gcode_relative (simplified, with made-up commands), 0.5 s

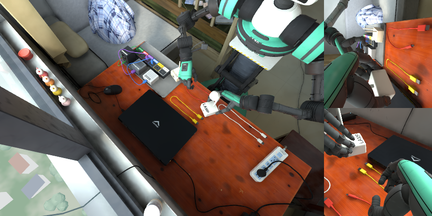R 459 -82 125, -20 47 -86, 92 38 0, 13, tips 17 27 106, 17 67 108, 6 43 74, -10 40 66, -22 39 59. L 493 78 144, 60 -29 -74, 45 89 1, 55, tips 16 -14 124, 21 -84 125, 4 -84 126, -13 -79 122, -27 -78 109. Base. Camera 893 157 878, -26 -32 -91, -73 69 -3

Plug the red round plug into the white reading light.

T1 G91 G1 X0.0 Y0.0 Z0.0 A0.0 B0.0 C0.0 S12.4
T2 G91 G1 X0.0 Y0.0 Z0.0 A0.0 B0.0 C0.0 S40.6
M100 (base) -13.7 48.3 1.5
